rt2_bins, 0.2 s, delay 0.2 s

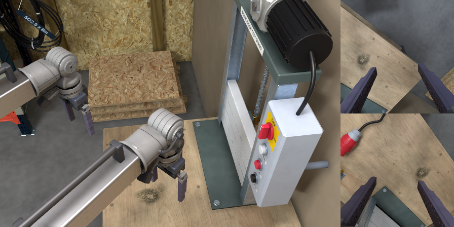R 793 -170 302, 0 0 -100, 0 100 0, 80. L 793 170 302, 0 0 -100, 0 100 0, 80. Camera 448 -478 1078, 52 44 -73, 64 -77 -1

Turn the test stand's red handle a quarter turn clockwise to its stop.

0 128 128 112 128 128 128 0 127 128 112 128 128 128 0
